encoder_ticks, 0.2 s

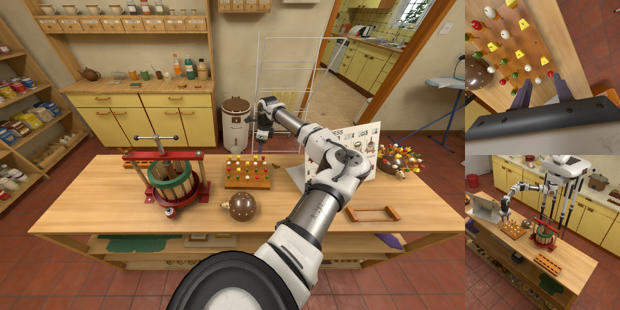R joints 51 96 -93 76 -83 88 -48, 834 -141 155, 0 0 -100, 95 -30 0, 44. Torso joints 671. Base. Head 0 44. Camera 252 0 667, 72 0 -69, 0 -100 0
2631,3137,987,2909,1099,3052,1499,44,671,0,0,2048,2048,2549

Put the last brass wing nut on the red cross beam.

2655,3113,973,2855,1084,3036,1380,44,671,0,0,2048,2048,2549
